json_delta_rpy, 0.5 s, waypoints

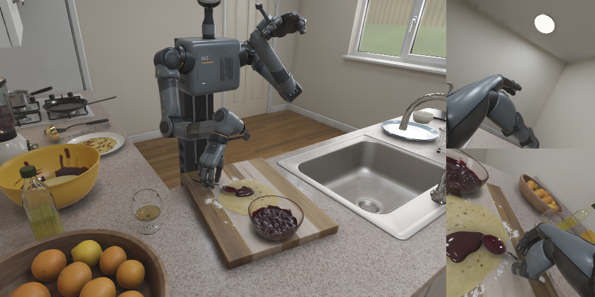R 565 -278 58, 0 0 -100, 46 -89 0, 24, tips 17 27 123, 25 67 124, 6 67 124, -13 40 67. L 563 -30 549, 55 -81 -21, -81 -47 -36, 96, tips 17 13 122, 29 -106 124, 6 -107 125, -18 -107 121. Camera 1288 -695 602, -76 48 -45, 53 85 1

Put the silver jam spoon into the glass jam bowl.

{"right": {"position": {"x": 0.1, "y": 0.2, "z": -4.3}, "rotation": {"roll": 0.0, "pitch": -0.1, "yaw": 0.0}, "thumb": {"thumb_x": 0.0, "thumb_y": 0.3, "thumb_z": 0.0}, "index": {"index_x": -0.2, "index_y": 0.3, "index_z": 0.0}, "middle": {"middle_x": 0.0, "middle_y": 0.2, "middle_z": 0.1}, "ring": {"ring_x": 0.2, "ring_y": -0.2, "ring_z": -0.4}}, "left": {"position": {"x": 0.1, "y": 0.1, "z": -0.1}}}
